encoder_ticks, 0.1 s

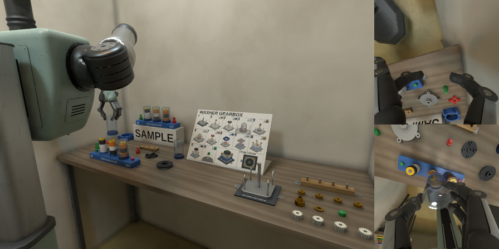R joints 116 -11 -121 66 -68 36 -102, 575 75 1079, 1 -3 -100, -1 -100 3, 48, tips 0 -33 144, 23 26 146, 0 32 147, -23 21 145. L joints 104 50 -118 81 -75 12 -12, 580 404 987, -1 0 -100, 67 74 0, 48, tips 0 34 129, 23 -101 131, 0 -32 131, -23 -100 131. Torso joints 804. Base. Camera -493 -546 1291, 96 18 -22, 18 -98 -3
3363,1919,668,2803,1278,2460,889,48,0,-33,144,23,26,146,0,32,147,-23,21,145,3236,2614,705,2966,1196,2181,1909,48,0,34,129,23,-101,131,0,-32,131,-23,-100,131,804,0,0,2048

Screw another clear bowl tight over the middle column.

3343,1895,651,2775,1301,2461,857,32,0,-7,136,23,11,142,0,8,140,-23,14,143,3236,2613,705,2967,1195,2180,1911,48,0,34,129,23,-103,129,0,-32,131,-23,-103,129,804,0,0,2048
